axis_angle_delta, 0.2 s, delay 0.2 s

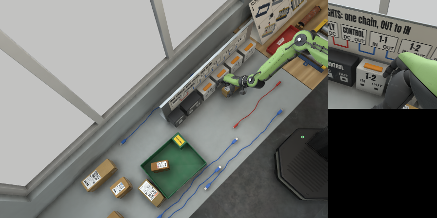R 270 -678 129, 40 -12 -91, -5 -99 11, 49, tips 15 3 125, 15 91 126, 6 44 74, -10 40 66. Base. Camera 778 -287 1621, -12 -34 -93, -72 67 -15

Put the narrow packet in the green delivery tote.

position: 0.1 0.0 0.0; rotation: -0.76 0.64 0.13 0.1; gripper: 4.9; thumb: 0.0 0.0 0.0; index: 0.0 0.1 0.0; middle: 0.0 0.0 -0.1; ring: 0.0 0.0 0.0
base: -6.0 0.0 0.0
